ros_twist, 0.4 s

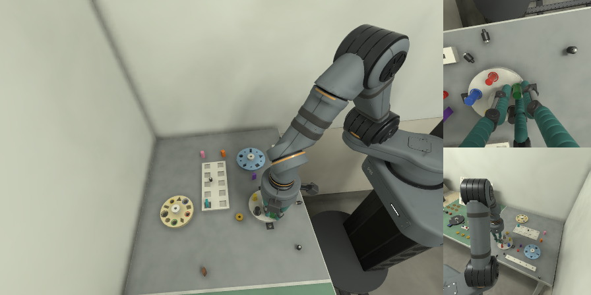R 470 46 40, 0 0 -100, -57 82 -1, 23. Base. Camera 597 338 711, 3 -67 -74, -100 5 -9

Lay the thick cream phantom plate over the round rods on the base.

twist: {linear: {x: 0.056, y: 0.040, z: 0.075}, angular: {x: 0.01, y: -0.04, z: -0.01}}
gripper: {position: 0.048}
cmd_vel: {linear: {x: 0.000, y: 0.000}, angular: {z: 0.000}}
